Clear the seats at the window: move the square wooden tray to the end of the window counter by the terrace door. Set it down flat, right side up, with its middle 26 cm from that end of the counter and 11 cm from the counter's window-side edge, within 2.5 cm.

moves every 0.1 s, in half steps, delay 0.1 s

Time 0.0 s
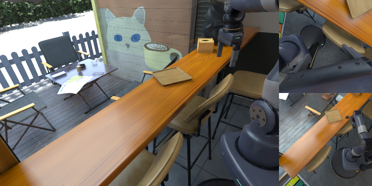C533 R592581433501600500493500600110e600503352

hold
R494502513500504500500
R486506533498508501500
R478508550497516502500
R475510557495526503492
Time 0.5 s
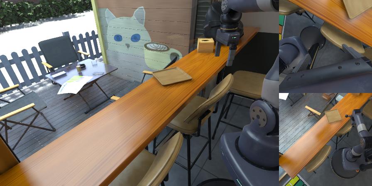C533 R589582440500600499500501600110e599503359

R473512558493532504500
R473514558493534504487
R473516561493534504500
R473516561494534506483
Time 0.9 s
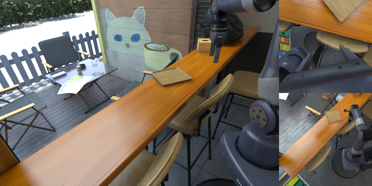C533 R585584451497600495521506597089e598505371

R473518561496534505500
R473518561495536503483
R473520558493536504500
R473522558494534506482
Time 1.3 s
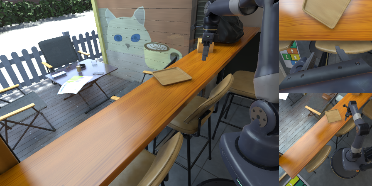C533 R579588465492599492546511588064e595509387

R474522560494534506500
R474524560493536504483
R475526557493534504500
R474528555496534505491
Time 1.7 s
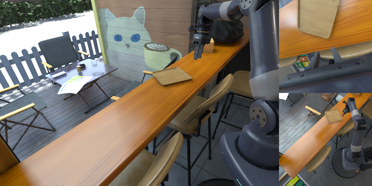C533 R574594478485598490567518572038e593516401

R474530555496534505500
R476532554494534506500
R477536553493534504500
R478540550493534504500
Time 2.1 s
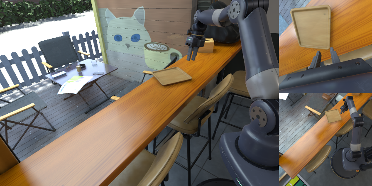C533 R568601491479597490583523551032e592525413

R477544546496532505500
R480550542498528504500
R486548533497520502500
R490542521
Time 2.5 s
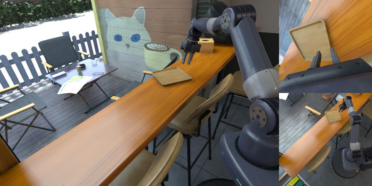C533 R564613502474596491592527530032e590538425

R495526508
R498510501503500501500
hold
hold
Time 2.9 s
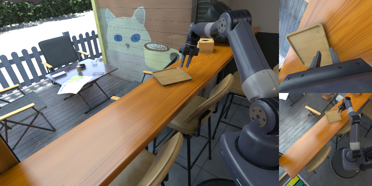C533 R563616503474596492592527529032e590540427

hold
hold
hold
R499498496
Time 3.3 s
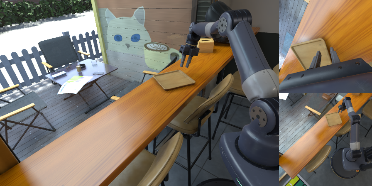C533 R563616503474596492592527529032e590540427

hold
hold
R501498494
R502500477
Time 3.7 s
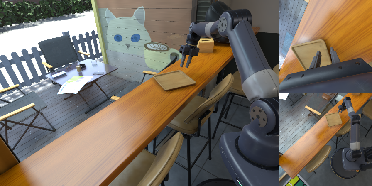C533 R563616503474596492592527529032e590539426

R506502458
R508504442
R508504440
R506508451
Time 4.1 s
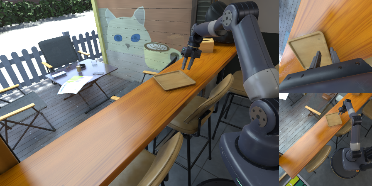C533 R564617494474596492592528529032e590533421

R504512466
R502508482497498499500
hold
R500500500500500500500
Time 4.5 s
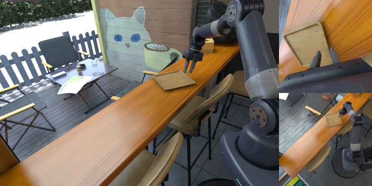C533 R565619488474596491591528530032e591528416

R500500500
hold
R501500497
R501504497
R499506498
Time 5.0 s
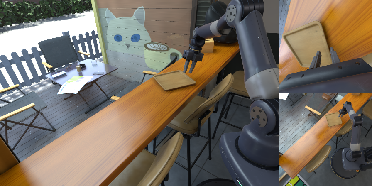C533 R565619488474596491591528530032e591528416

R499508498
R501508497
R501510497
R499510498
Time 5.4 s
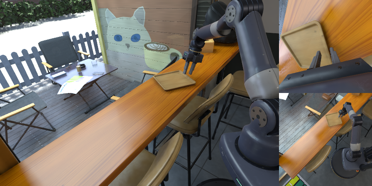C533 R565621488474596491591528530032e591529417

R499510498
R499508498
R501508497
R501508497
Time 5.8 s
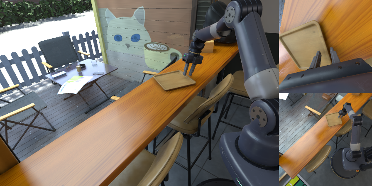C533 R565624488474596491591528530032e591530418

R502510499500502500500
R500510500
R499508498
R499508498
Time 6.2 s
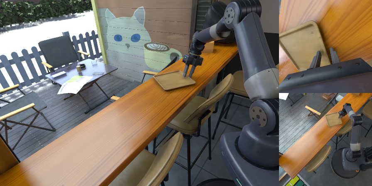C533 R565626488474596491592528529032e591530419

R499498498
hold
hold
hold
hold
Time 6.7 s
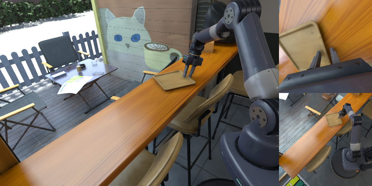C533 R565626488474596491592528529032e591530419

hold
R501500497500500500468
hold
hold
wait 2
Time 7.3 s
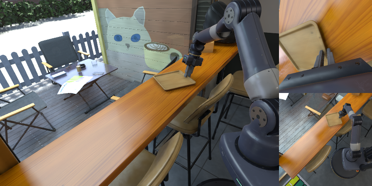C533 R565626488474596491592528529011e591530419

hold
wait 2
R499490498499500506500
R499484498496500512500
R500480500494500520500
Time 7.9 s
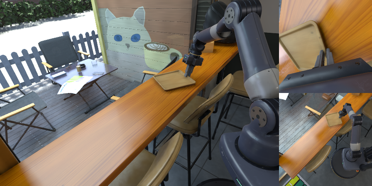C533 R565625488470595490591531529010e591530419

R499480498493500526500
R498478494490500533500
R490474485490500533500
R470468458493498522500
